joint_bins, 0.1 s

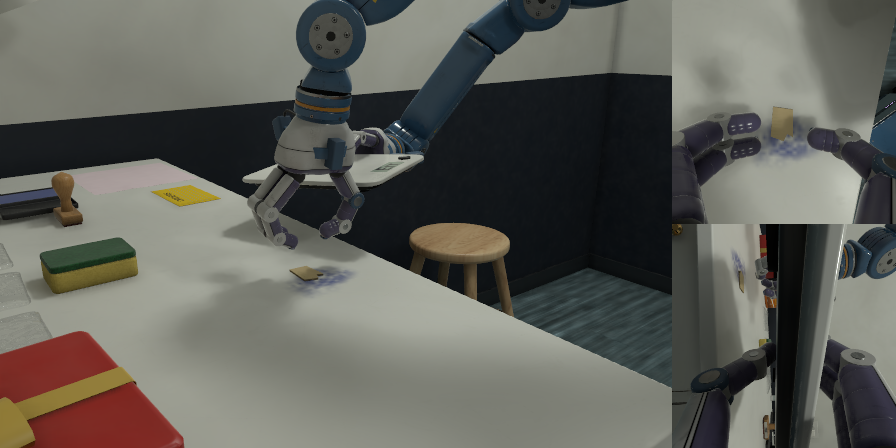R joints 84 -8 47 114 -74 -148, 695 77 82, 34 94 2, -1 -2 100, 8, tips 0 -13 145, 12 13 146, -12 11 146. L joints 109 7 59 4 -41 35, 703 272 39, 16 -6 -99, -71 -70 -7, 38, tips 0 28 129, 12 -27 131, -12 -27 131. Torso joints 683. Camera 555 913 269, 16 -94 -30, -99 -17 -1

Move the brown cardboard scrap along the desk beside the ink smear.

128 128 128 128 128 128 0 128 128 128 128 128 128 128 128 128 128 128 128 128 128 128 78 128 128 128 128 128 128 128 128 128 128
